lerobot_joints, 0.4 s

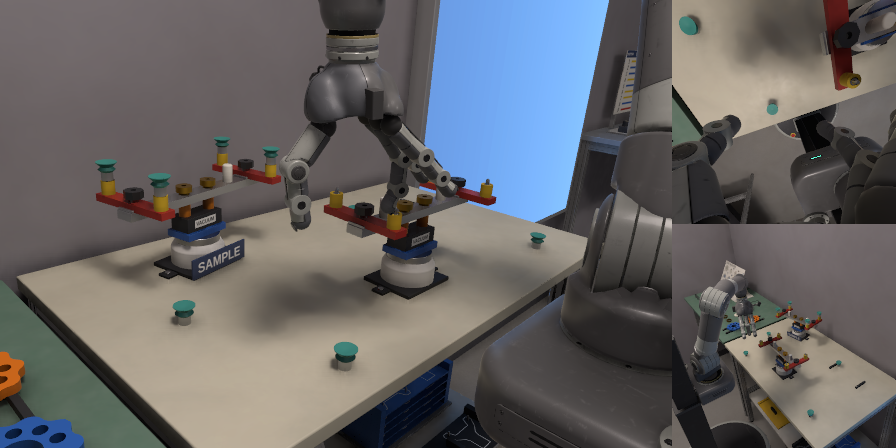R joints 74 28 118 123 -56 92 140, 372 135 211, 0 -8 -100, -36 -93 8, 98, tips 0 -68 176, 30 125 157, 0 54 178, -30 125 157. Torso joints 680. Base. Camera -74 634 428, 64 -68 -34, -71 -70 6
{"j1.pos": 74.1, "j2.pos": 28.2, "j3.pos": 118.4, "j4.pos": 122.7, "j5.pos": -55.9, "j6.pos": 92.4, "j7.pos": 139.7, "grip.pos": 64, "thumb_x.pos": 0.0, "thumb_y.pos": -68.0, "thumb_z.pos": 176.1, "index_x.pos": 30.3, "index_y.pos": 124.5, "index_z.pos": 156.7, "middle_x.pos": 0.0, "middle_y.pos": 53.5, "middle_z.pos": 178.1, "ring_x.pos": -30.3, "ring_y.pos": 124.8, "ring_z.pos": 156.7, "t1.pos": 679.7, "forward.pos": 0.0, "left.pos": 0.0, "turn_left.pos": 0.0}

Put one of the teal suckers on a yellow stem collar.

{"j1.pos": 60.9, "j2.pos": 28.0, "j3.pos": 105.3, "j4.pos": 128.2, "j5.pos": -50.2, "j6.pos": 80.4, "j7.pos": 139.7, "grip.pos": 44, "thumb_x.pos": 0.0, "thumb_y.pos": -53.1, "thumb_z.pos": 176.2, "index_x.pos": 30.3, "index_y.pos": 124.6, "index_z.pos": 156.6, "middle_x.pos": 0.0, "middle_y.pos": 35.7, "middle_z.pos": 178.1, "ring_x.pos": -30.3, "ring_y.pos": 124.5, "ring_z.pos": 156.9, "t1.pos": 680.0, "forward.pos": 0.0, "left.pos": 0.0, "turn_left.pos": 0.0}
